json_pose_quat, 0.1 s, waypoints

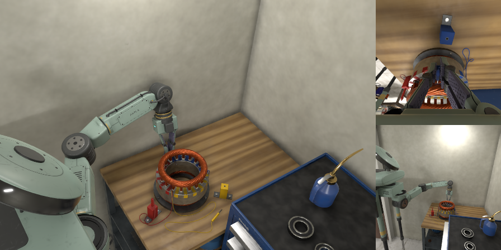R 699 302 907, -5 -33 -94, 99 -16 0, 8. Base. Camera 107 -551 1989, 46 58 -67, 81 -59 5
{"arm": {"position": [0.699, 0.302, 0.907], "rotation": [0.110, 0.750, 0.639, -0.130], "gripper": 0.008}, "base": [0.000, 0.000, 0.000]}

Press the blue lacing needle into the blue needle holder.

{"arm": {"position": [0.701, 0.326, 0.927], "rotation": [0.036, 0.742, 0.669, -0.032], "gripper": 0.000}}
